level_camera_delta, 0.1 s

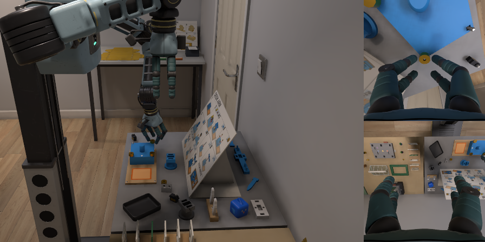R -41 280 807, 0 100 0, -7 0 100, 112, tips 19 -66 131, 19 66 131, -19 66 131, -19 -66 131. L -107 705 1302, 9 98 15, -84 -1 54, 27, tips 19 21 131, 19 -21 131, -19 -22 131, -19 21 131. Base. Camera 1572, 1 43 90, 100 -2 0

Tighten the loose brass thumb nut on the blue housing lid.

R500500500 L500500500500500500498t500497500i500502500m500502500r500498500 B500500500
